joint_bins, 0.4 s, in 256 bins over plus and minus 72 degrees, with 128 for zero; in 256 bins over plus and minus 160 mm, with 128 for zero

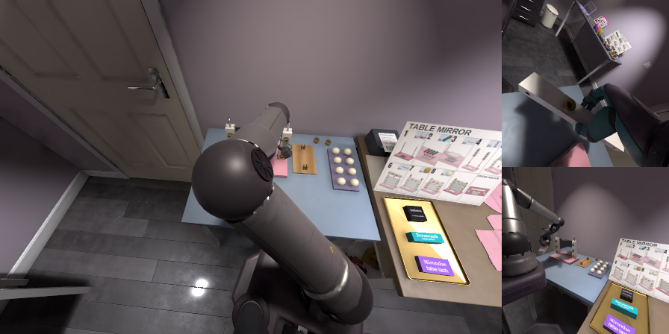R joints -81 44 -62 102 -108 -96 29, 299 339 184, -3 15 -99, -83 55 11, 30, tips 15 24 124, 23 69 125, 6 68 125, -10 41 57, -22 41 52. Torso joints 635. Base. Camera 5 181 746, 49 19 -85, 36 -93 0

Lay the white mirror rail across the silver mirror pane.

145 116 133 139 165 125 148 40 128 128 128 128 128 128 128 128 128 127 129 127 128 128 128 128 128 128 128
